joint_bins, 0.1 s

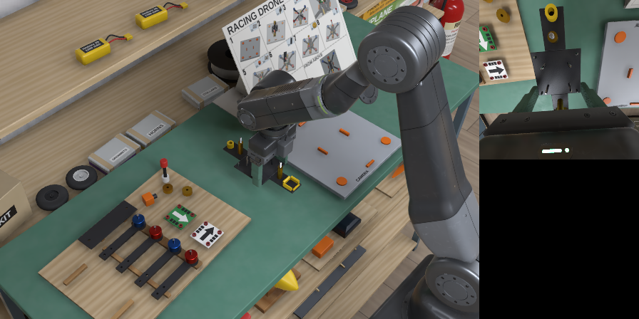R joints -7 36 92 1 52 3, 532 -3 969, 0 1 -100, 6 -100 -1, 83. Torso joints 497. Base. Camera -73 733 2004, 47 -50 -73, -72 -70 1

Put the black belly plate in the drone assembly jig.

138 127 129 128 127 119 170 128 128 128 128
